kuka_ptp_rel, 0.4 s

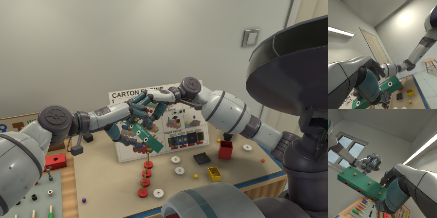R joints 81 22 -48 93 128 -57 -57, 649 167 273, -26 76 -60, -8 60 80, 45, tips 22 25 153, 34 90 154, 9 89 155. L joints 86 82 -56 125 148 -40 -59, 548 185 308, 8 -62 -78, -25 75 -61, 46, tips 21 -25 153, 34 -91 154, 9 -91 154. Torso joints 419. Base. Camera -66 326 822, 78 -28 -56, -33 -94 2

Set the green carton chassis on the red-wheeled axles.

R: GRIP(29.6)
L: PTP_REL {A1 -0.90, A2 -1.08, A3 -0.57, A4 0.33, A5 -1.37, A6 1.39, A7 -0.08}
L: GRIP(45.8)
